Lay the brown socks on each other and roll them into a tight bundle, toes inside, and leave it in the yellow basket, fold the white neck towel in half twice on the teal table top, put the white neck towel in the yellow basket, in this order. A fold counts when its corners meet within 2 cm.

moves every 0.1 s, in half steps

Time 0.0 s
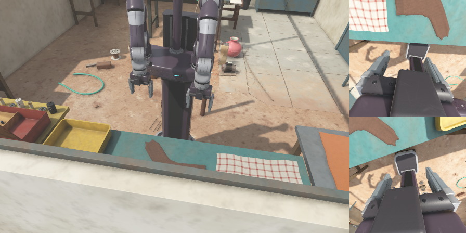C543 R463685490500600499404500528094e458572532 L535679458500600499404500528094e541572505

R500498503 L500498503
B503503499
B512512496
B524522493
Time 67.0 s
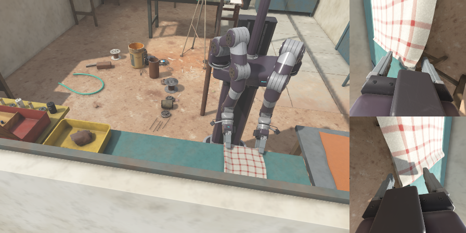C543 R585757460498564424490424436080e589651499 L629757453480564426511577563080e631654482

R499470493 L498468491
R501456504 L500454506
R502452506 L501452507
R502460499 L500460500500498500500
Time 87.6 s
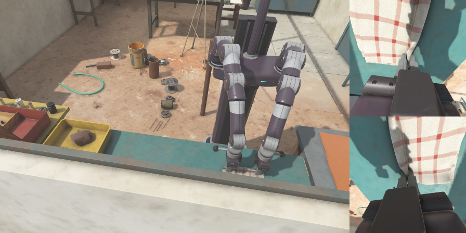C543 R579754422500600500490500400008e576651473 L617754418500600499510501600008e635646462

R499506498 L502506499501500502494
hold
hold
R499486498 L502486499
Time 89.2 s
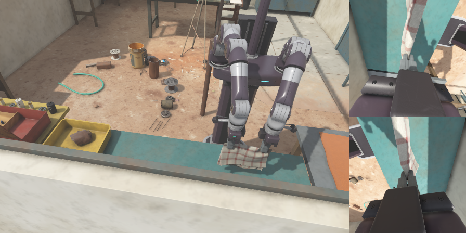C543 R570701420500600499485499401007e571612480 L608701414500600500515500599004e634610468

R493482514 L496484511
L501498502500500500500
hold
hold
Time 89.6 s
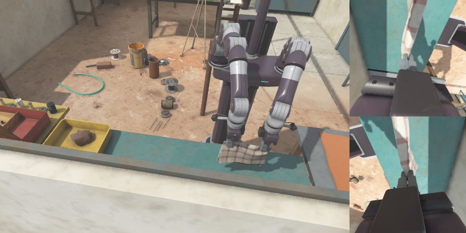C543 R570701420500600500485500401007e571611481 L608701414500600500515500599004e634609469

hold
Re500496494 Le500506497
hold
hold
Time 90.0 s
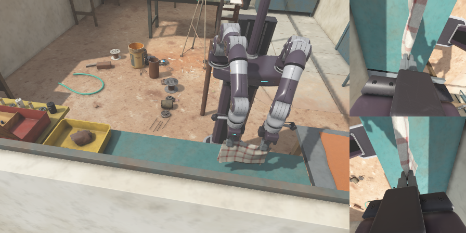C543 R570701420500600500485500401007e571610481 L608701414500600500515500599004e634609469

hold
hold
hold
hold
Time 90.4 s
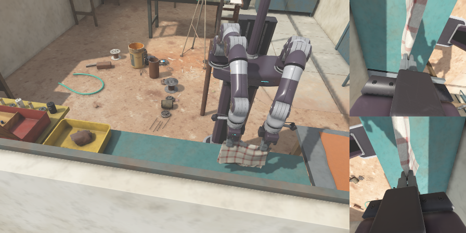C543 R570701420500600500485500401007e571610481 L608701414500600500515500599004e634609469

hold
R500498503
hold
hold
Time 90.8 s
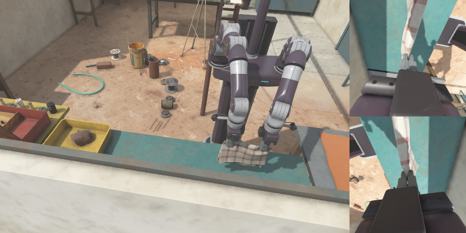C543 R570701420500600500485500401007e571610481 L608701414500600500515500599004e634609469

hold
hold
hold
hold
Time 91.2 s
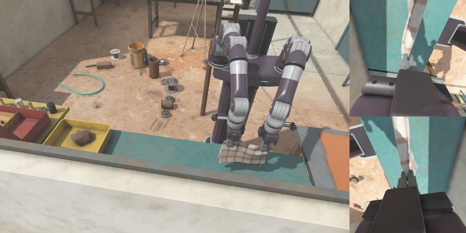C543 R570701420500600500485500401007e571610481 L608701414500600500515500599004e634609469

hold
hold
hold
hold
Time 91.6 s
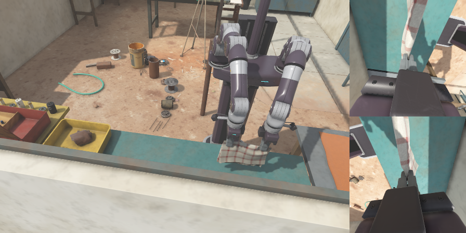C543 R570701420500600500485500401007e571610481 L608701414500600500515500599004e634609469

hold
hold
hold
hold
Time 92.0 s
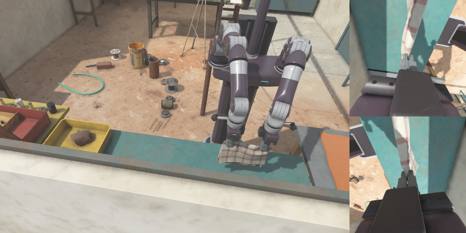C543 R570701420500600500485500401007e571610481 L608701414500600500515500599004e634609469

hold
hold
R500472503488500502500 L501472502488500502500
R500452503480500504500 L501452502479500503500
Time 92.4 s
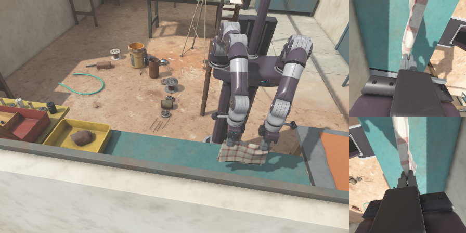C543 R570697420500600495485495401007e571607483 L608697414499600495514506599004e634606470

R501460507484500503500e503454521 L502460506483500501500e504466520
R502484506e501484502 L502484506e502488506
R499498498498500501500e500500494 Le499502496
hold
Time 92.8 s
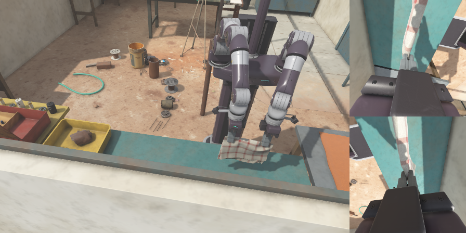C543 R570694420499599489485489402007e571601486 L608694414498599490514510598004e635601473

hold
R501496504
hold
L502496506 B500498500
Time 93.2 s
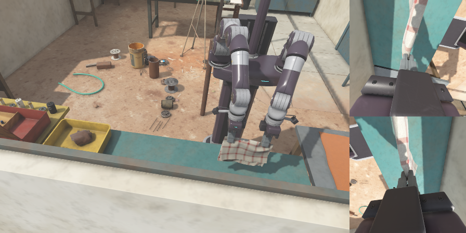C543 R570694420499599489485489402007e571601486 L608694414498599490514510598004e635601473

B501494500
B502488500
B503483500
B504478500
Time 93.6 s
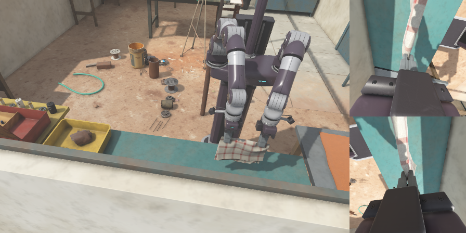C543 R565694420498599490485489402007e567601485 L603694414498599490514510598004e630601473

B504473500
L500498503 B505467500
B506462499
B507457499
